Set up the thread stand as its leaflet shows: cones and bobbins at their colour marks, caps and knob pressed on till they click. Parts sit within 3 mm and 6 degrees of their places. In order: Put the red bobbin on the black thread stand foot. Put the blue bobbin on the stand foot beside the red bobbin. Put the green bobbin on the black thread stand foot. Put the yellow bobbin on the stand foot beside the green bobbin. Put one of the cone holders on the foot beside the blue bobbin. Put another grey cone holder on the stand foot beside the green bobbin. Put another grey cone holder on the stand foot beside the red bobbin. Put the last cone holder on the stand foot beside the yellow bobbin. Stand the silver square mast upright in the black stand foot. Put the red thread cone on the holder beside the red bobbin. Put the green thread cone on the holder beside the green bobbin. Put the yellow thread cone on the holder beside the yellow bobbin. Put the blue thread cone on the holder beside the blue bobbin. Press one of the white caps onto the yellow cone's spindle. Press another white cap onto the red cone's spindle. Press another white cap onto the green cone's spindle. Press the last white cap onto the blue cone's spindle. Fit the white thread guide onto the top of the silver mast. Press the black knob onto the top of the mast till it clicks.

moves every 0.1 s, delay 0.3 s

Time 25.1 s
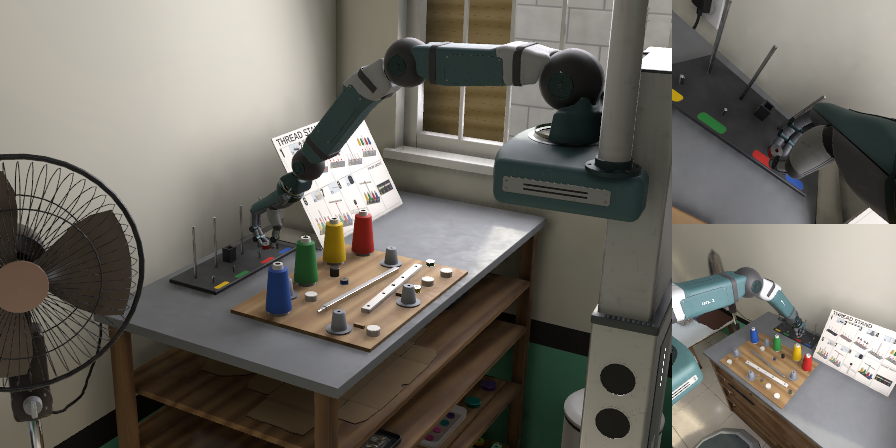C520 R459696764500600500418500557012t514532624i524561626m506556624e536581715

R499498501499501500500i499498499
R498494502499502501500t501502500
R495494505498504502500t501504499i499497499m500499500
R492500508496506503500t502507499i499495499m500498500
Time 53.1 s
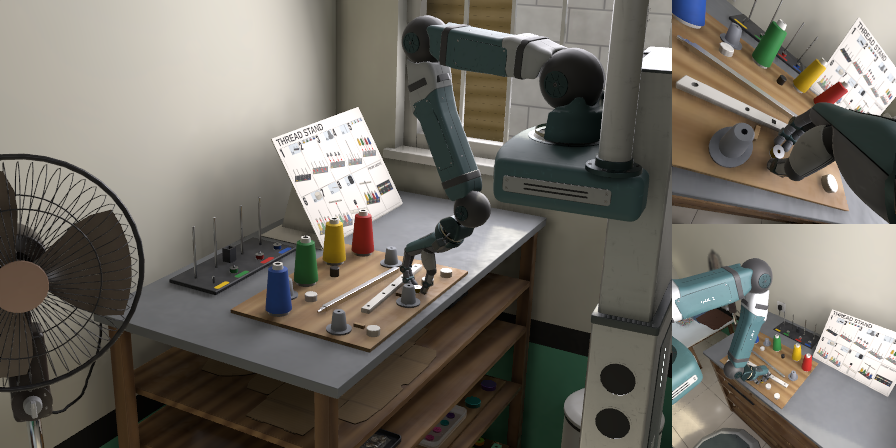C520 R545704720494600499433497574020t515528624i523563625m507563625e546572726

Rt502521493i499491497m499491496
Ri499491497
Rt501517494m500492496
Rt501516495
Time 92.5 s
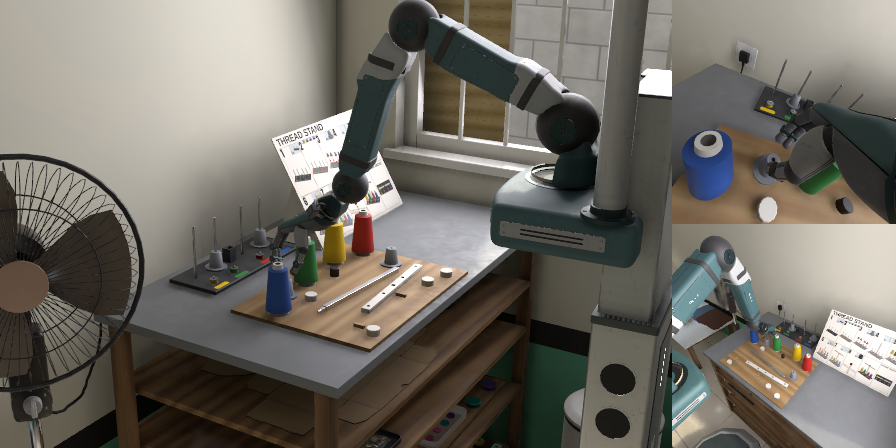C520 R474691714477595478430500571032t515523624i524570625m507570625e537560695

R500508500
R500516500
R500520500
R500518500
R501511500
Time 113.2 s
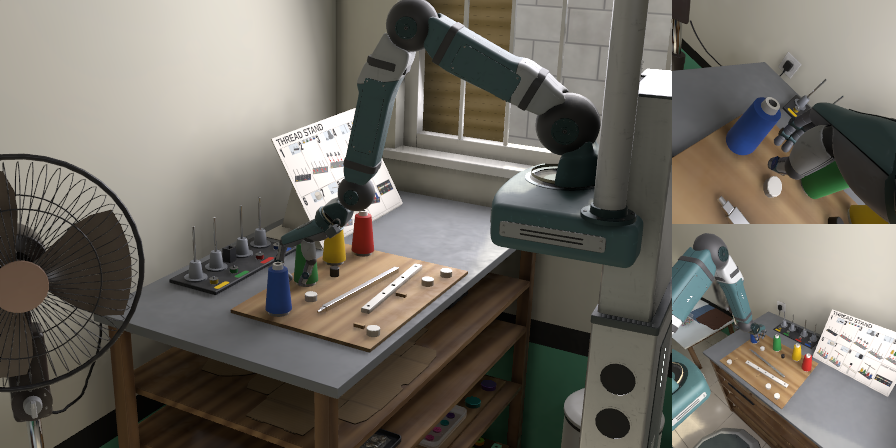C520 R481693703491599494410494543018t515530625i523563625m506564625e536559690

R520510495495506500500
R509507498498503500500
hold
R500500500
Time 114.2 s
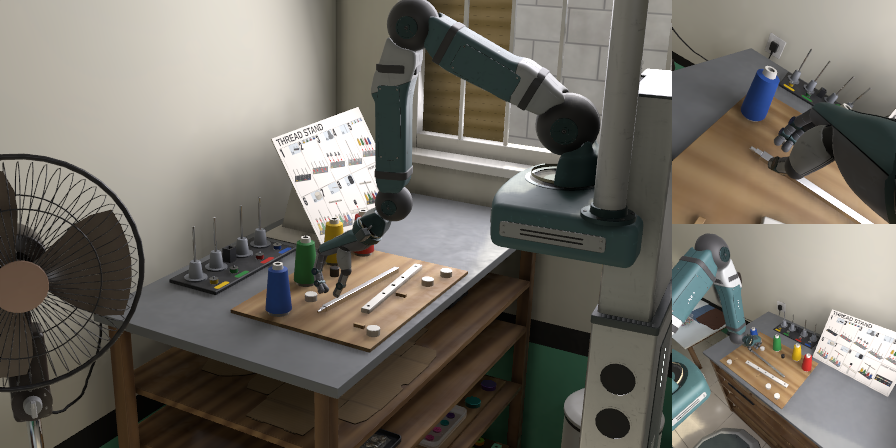C520 R497697698486597482419500559018t515530625i523563625m506564625e536559691

R501516501500501500500
R501510501
hold
Rm500501501
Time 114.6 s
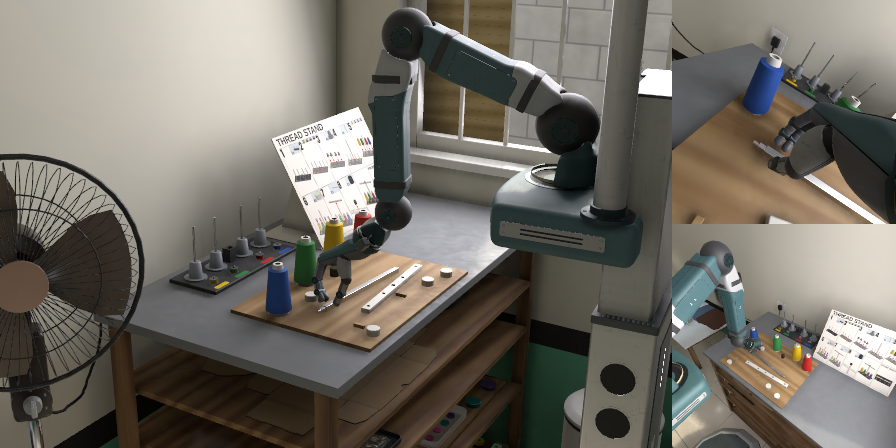C520 R497703699487597482419500559018t515530625i523563625m506564625e534564692

Rt500506500i500496501m500497502
Ri500496500m500497501
Rt500506500i500495500m500497501
Rt500506500i500494500m500495500
Rt500501500i500499500
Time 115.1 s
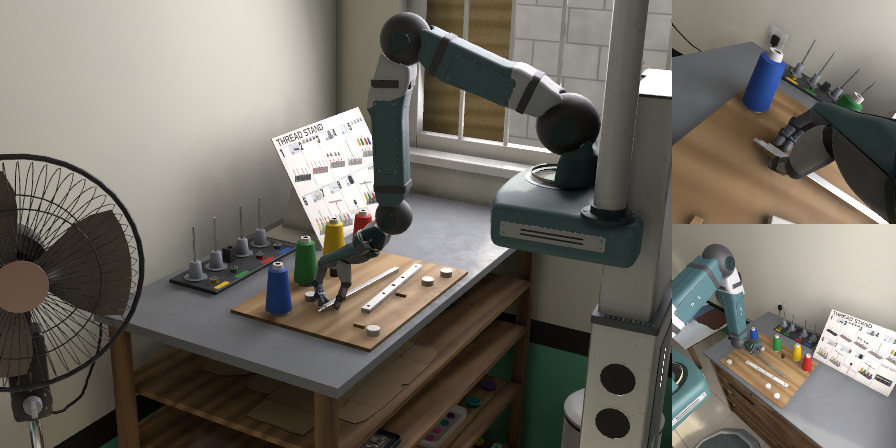C520 R497704699486597482420499560016t515531625i524563625m506562624e533566693

Rt500500499i500500499m500495500
Rt500503499i500498499m500499500
Rt501508498i499494499m499498499
hold
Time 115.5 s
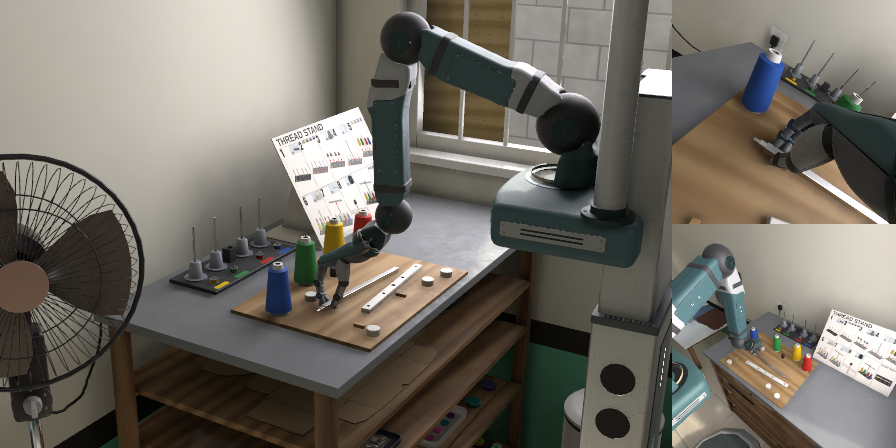C520 R497704699486597482420499560009t515535625i524559626m507560625e533566693

Ri499495499
hold
Rt500507498
hold
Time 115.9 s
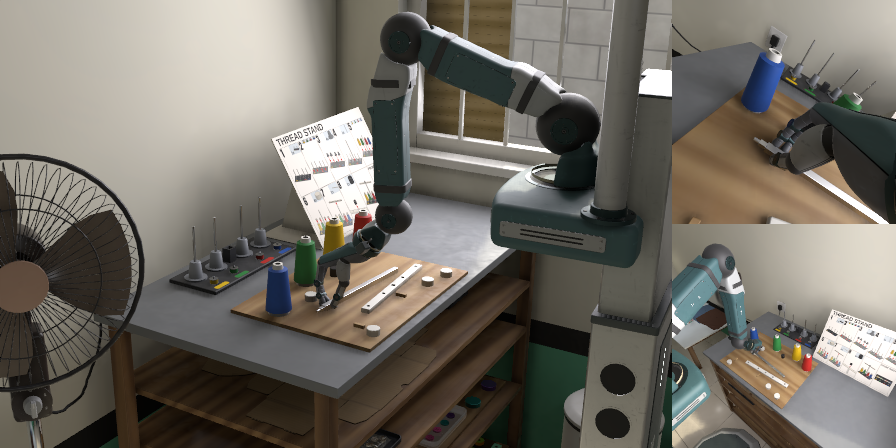C520 R497704699486597482420499560008t515536625i524559626m506559625e533566693

R501501499
R502495499
R502487500
R502479502500501500500
R502476503
R502474505499502500500
R501470508499502500500
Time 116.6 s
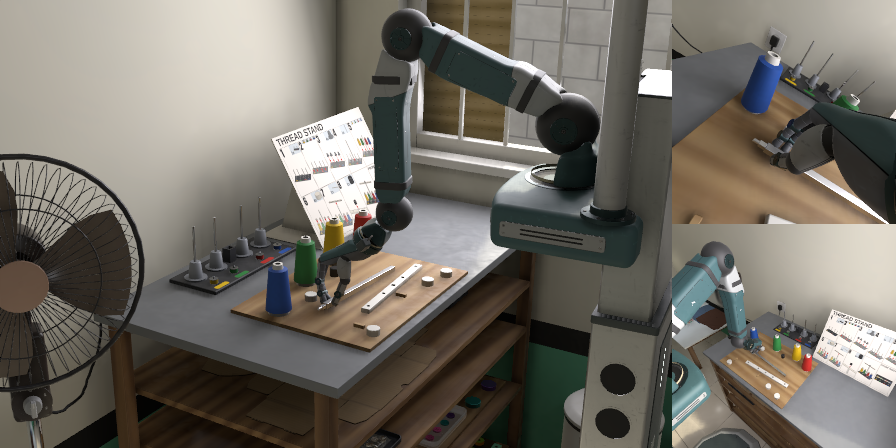C520 R498702699486597482420500560008t514536625i524559626m506560625e534563693

R502465513500503500500
R503460518500505500500
R504460522499506500500
R505461525499507500500
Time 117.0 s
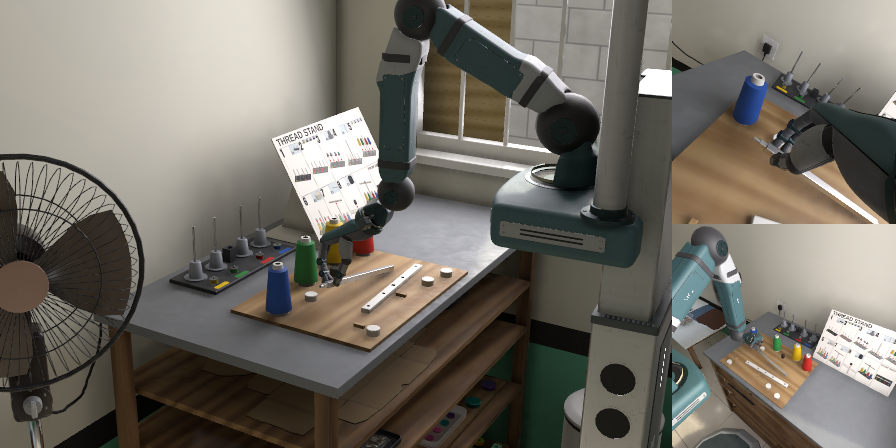C520 R498690701485597482422500562008t514536625i524558626m506560626e541553692

R507463528499508500500
R509465530499509501500
R512468531499510501500
R515470533499510501500
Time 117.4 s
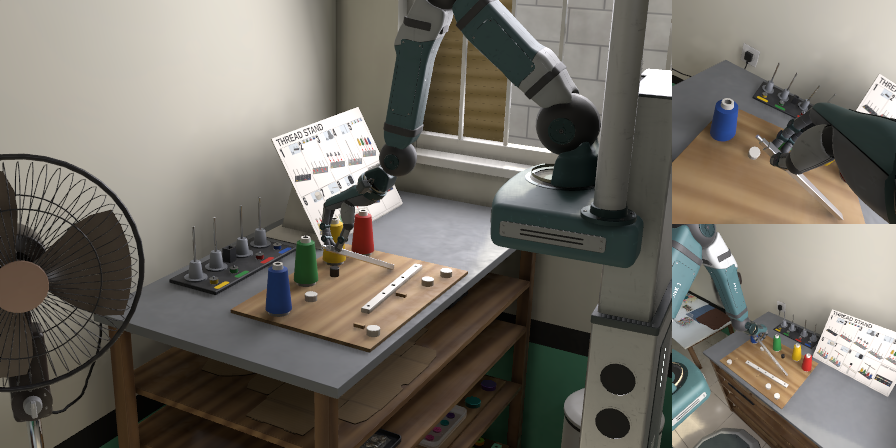C520 R500673710483597483427500569007t514536625i524558626m506559625e553539692

R519473534500510501500t502505499
R522475534500511501500
R526478533499512501500
R530480532499513501500
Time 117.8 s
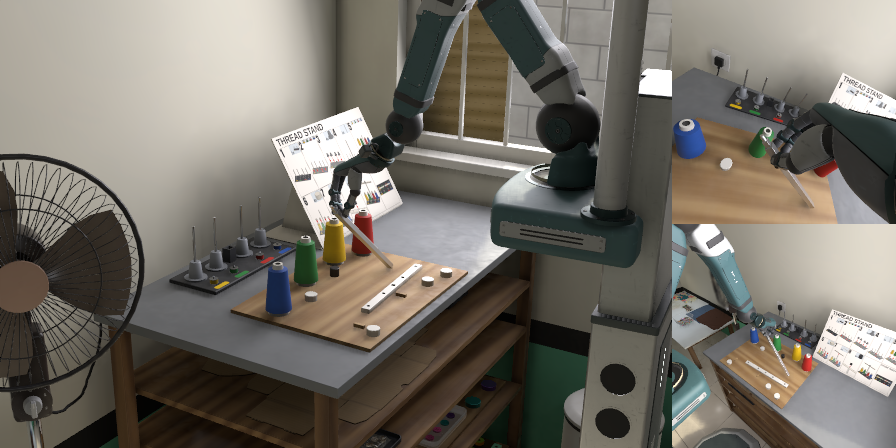C520 R504659723480597484438500578006t514537624i524558626m506558625e567529691

R535484530499513502500
R538487527499514502500
R541491523499514502500
R542494520500514502500
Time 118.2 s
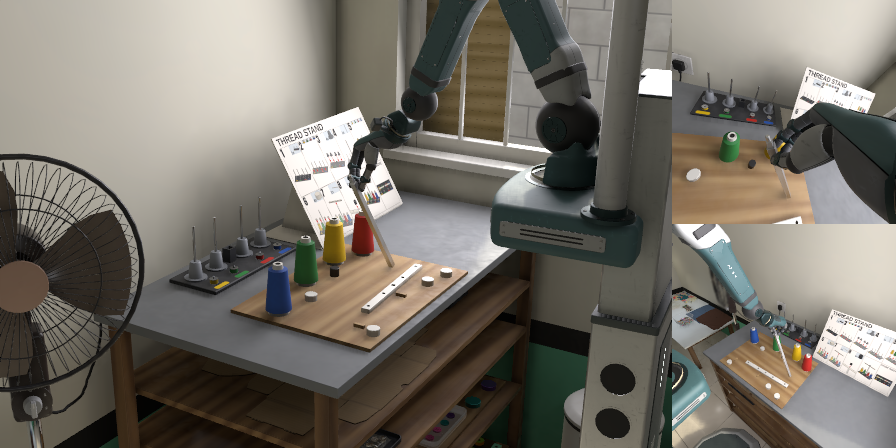C520 R514649736475596486452500588006t514537625i524558626m506558625e578524691

R537497515500512502500
R529499510500509501500
R516500506
R506500504t502504499i499495498
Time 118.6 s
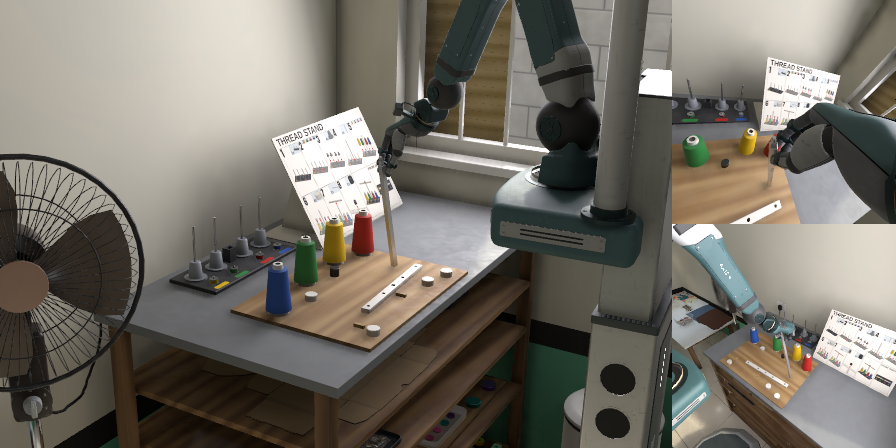C520 R530645746469595491472500596005t514537625i524558626m506558625e587521689

hold
hold
Rt502505499
R500499500t503507498i499494498m500498499
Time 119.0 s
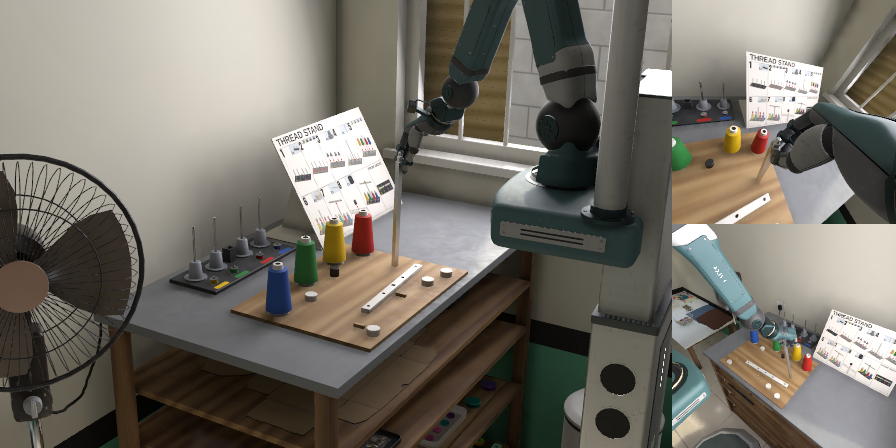C520 R538644748467594493479500598005t514537625i524558626m506558625e590520688

R498497500t503508498i499493498
R496495500
R492493500500498500500
R488492499500497500500
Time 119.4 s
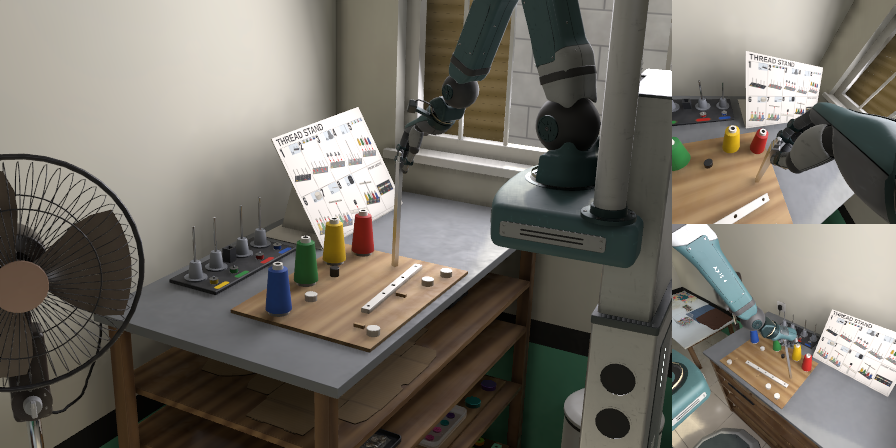C520 R538644748467594493479500598005t514537625i524558626m506557624e590520688

R482490499500496500500
R476489499500495500500
R469489499500494500500
R463489499500493500500t503508497i498491497m500499500
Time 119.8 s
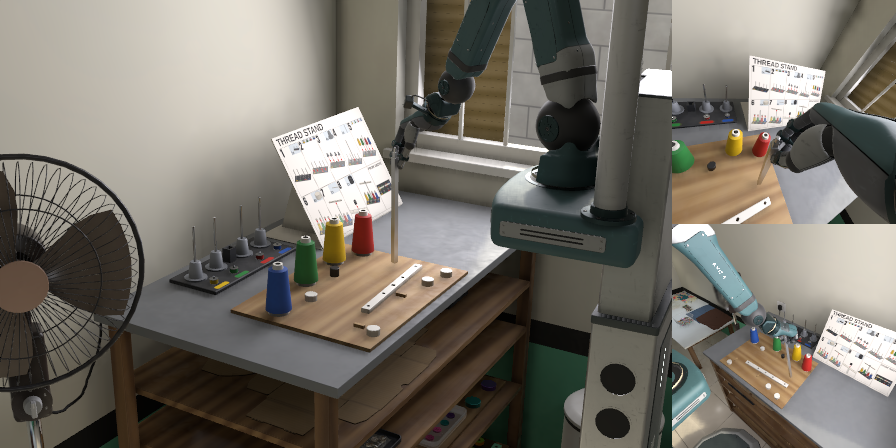C520 R535642748467594493477500597004t515538625i525558626m506556624e591519687

R458491499500493500500t503507498i498492497
R454492499500493501500t503509497i497491497
R451493499500493501500t503510497i497490497m500499500
R449494500500493500500t504512496i497490496m500498499
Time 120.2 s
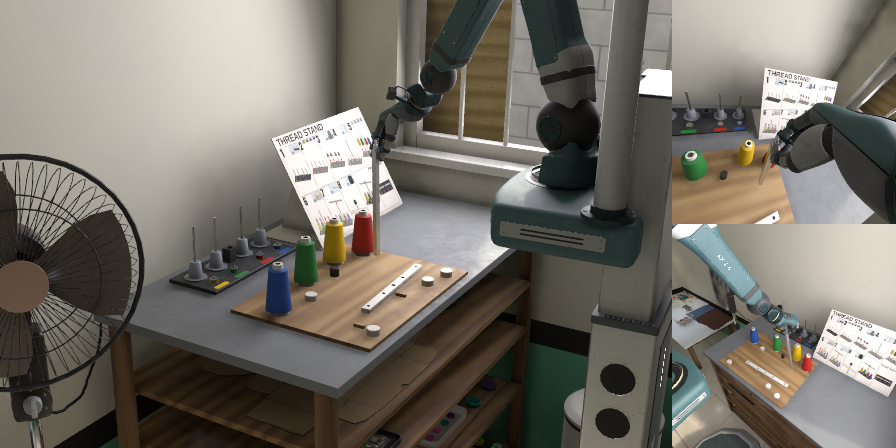C520 R523637748469594490468500595003t515538624i525558626m506555624e588520686

R448495502500493500500t504513496i498489496
R448496504500494501500t504515495i498488496m500498499
R448496506500495501500t504514495i498487495
R449496508500495501500i497487495
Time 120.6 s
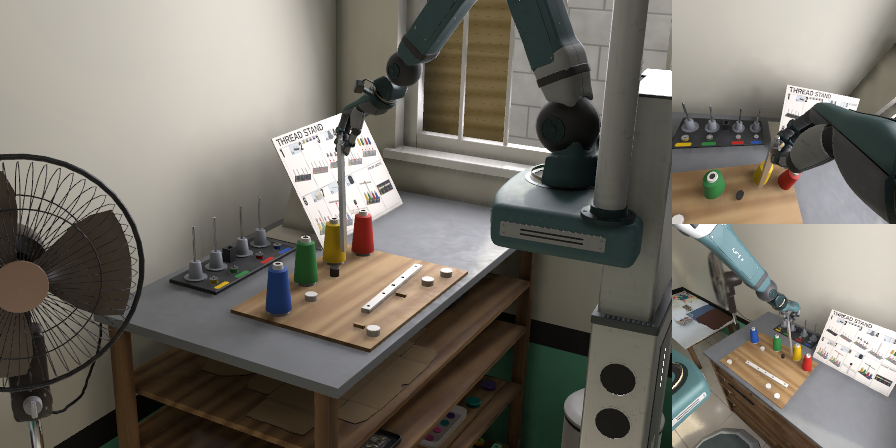C520 R502634748470594486458500591002t515539624i524558626m506554624e580523690

R450496510500496501500i496486495
R450497511500496501500
R452497513
R454498514501497501500
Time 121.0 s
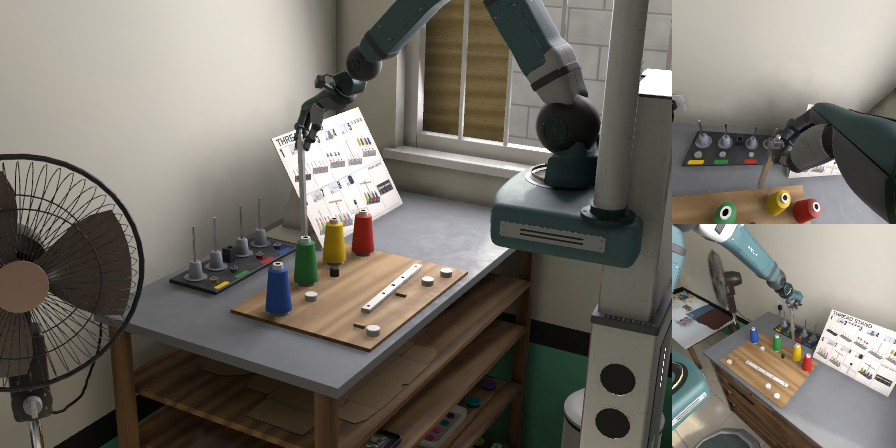C520 R480632751471594483451501587000t514540624i525559626m506552623e568530695

R457498514
R461499513500498501500
R466500512t506512496
R472501511
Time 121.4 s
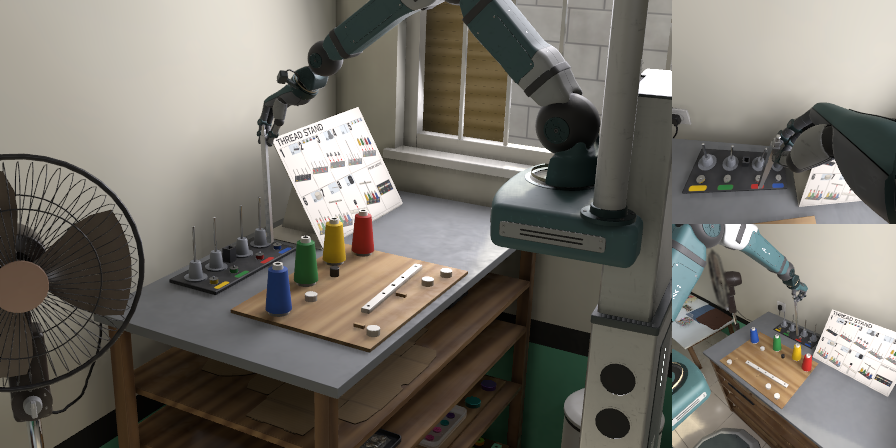C520 R460631756472594482447501585000t514540624i524559626m506552623e557540700

R478502509501499501500
R483502507t506510497i497487495m500501500
R488501504t506508497
R493501503t504504499i498491497m500503502
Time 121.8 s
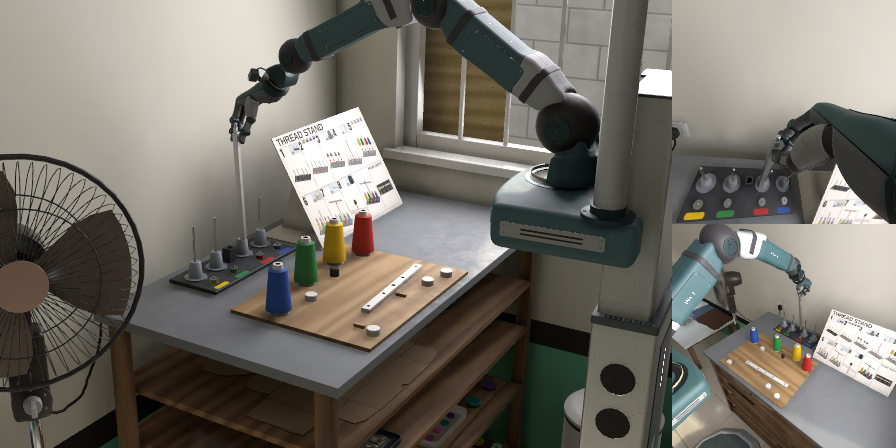C520 R445631761473594481445501584000t514540624i524559626m506552623e547552704

R497501502m500503501
R498501501t503507498i499492497
hold
hold
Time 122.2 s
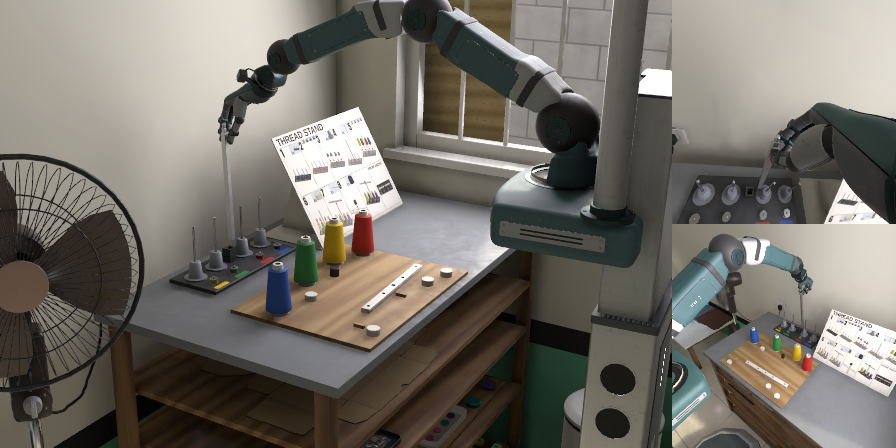C520 R439632763472594482444500583003t515538624i524558626m506554623e544558706

hold
hold
hold
hold
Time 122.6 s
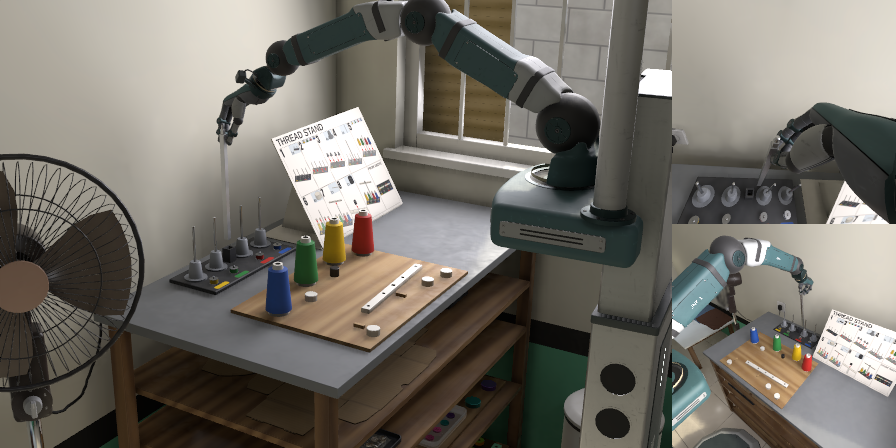C520 R438633764472594482444500583004t515538625i524558626m506556624e544559706

hold
R500500500499500500500
R499500500499501499500
R499499500498501499500
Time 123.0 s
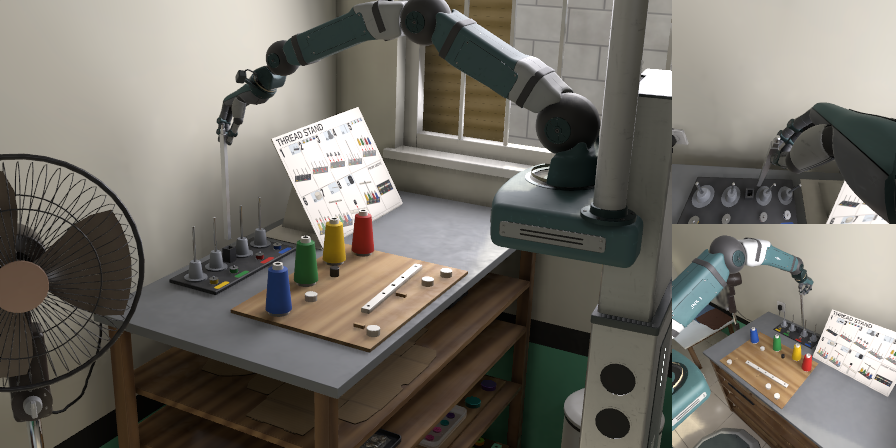C520 R438632764472594482444500583004t515538625i524558626m506556624e544559706

R499499499498501499500
R498500499498501498500
R497500499497501498500
R498500499497502498500
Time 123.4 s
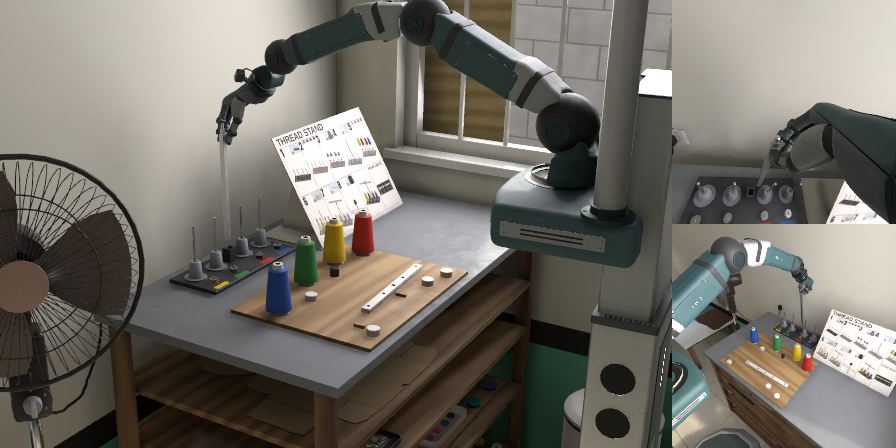C520 R438632764473594480445502584004t515538625i524558626m506556624e543559706

R498500499497502498500
R498500499
R498500499498501499500
hold
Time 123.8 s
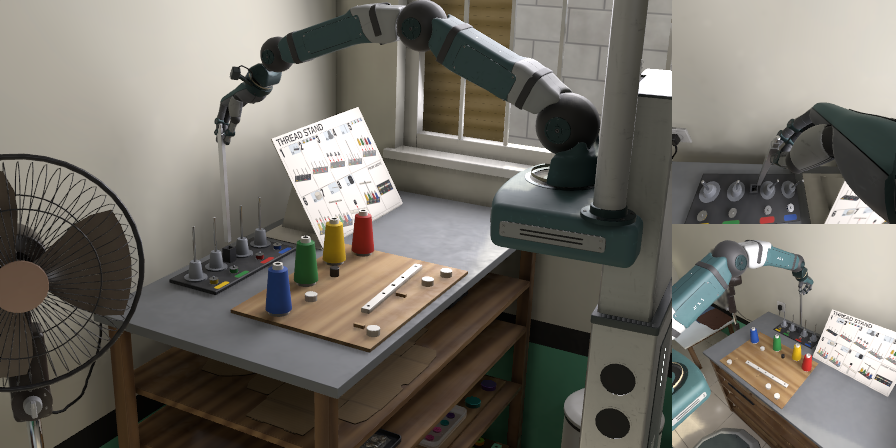C520 R437632763475594477447506585004t515538625i524558626m506556624e542562707

R499500500499501499500
hold
R500500500
R500499500500500500500
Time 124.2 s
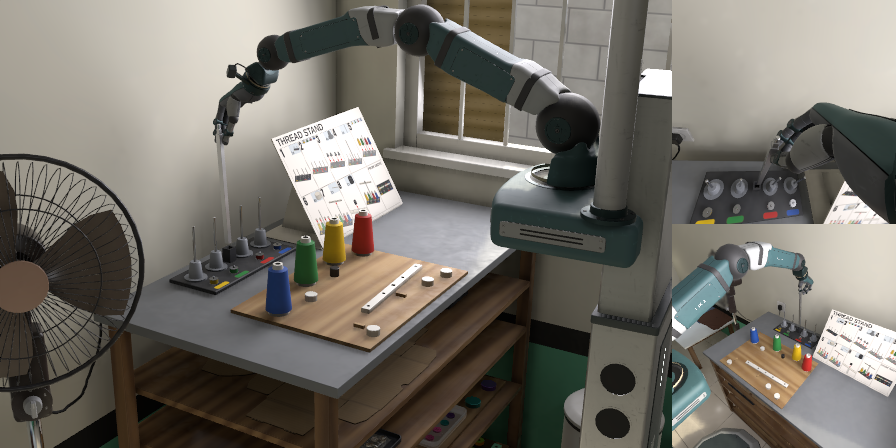C520 R437632762476594475449510585004t515538625i524558626m506556624e541564707

hold
hold
hold
hold
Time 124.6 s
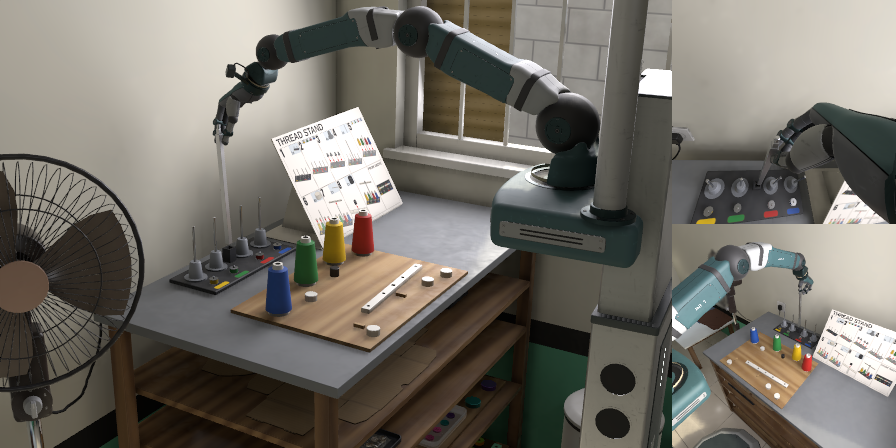C520 R436632762477594474449511585004t515538625i524558626m506556624e540565707

hold
R500500499
hold
R501500499
